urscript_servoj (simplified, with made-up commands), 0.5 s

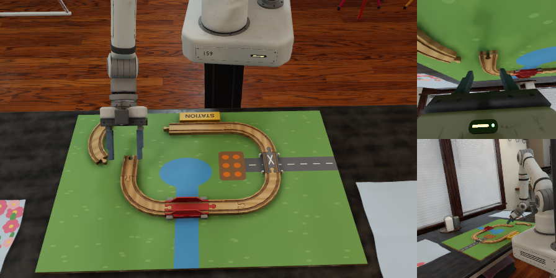R joints 34 43 124 -52 -36 14, 565 -218 54, 70 8 -71, -12 99 0, 60. Torso joints 509. Camera 1204 45 828, -68 -6 -74, -8 100 0
servoj([0.5981, 0.7588, 2.1616, -0.9020, -0.6348, 0.2397])
rq_move(115)
set_torso([0.509])

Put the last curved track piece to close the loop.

servoj([0.7722, 0.7166, 2.1018, -1.3423, -0.5841, 0.4887])
